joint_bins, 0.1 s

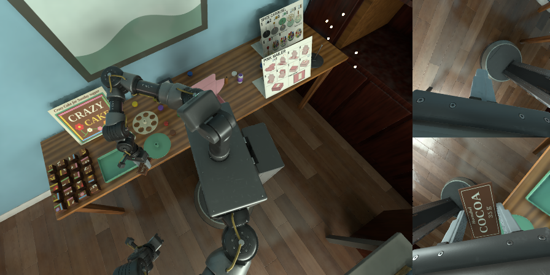R joints 94 41 -106 126 -62 -3 113, 419 -188 246, -1 26 -97, 87 -48 -14, 56. L joints 91 42 -102 126 -65 -4 112, 418 187 246, 0 -26 -97, -87 -48 13, 0. Torso joints 879. Base. Camera 113 191 1219, -6 -41 -91, -96 28 -6

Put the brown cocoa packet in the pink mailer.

128 128 128 129 128 128 128 107 128 128 128 129 128 128 129 0 128 106 128 120
